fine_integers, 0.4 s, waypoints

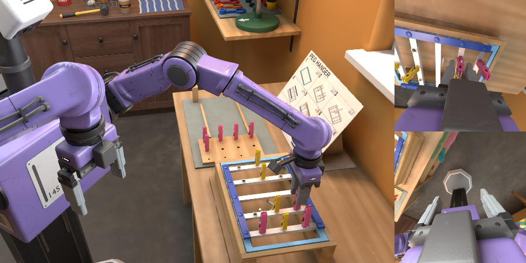R 346 -97 424, 0 0 -100, 0 -100 0, 94. L 625 308 173, 0 1 -100, 62 -78 0, 28. Base. Camera 752 -411 910, -42 68 -60, 86 51 -2
34560,-9685,42446,31415,1,7,9400,62468,30820,17303,-29608,-10351,-57,2797,0,0,0

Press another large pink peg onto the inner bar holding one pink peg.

34572,-9656,42391,31416,0,6,9400,62428,30909,18816,-29675,-10292,-87,2797,1,-2,-2
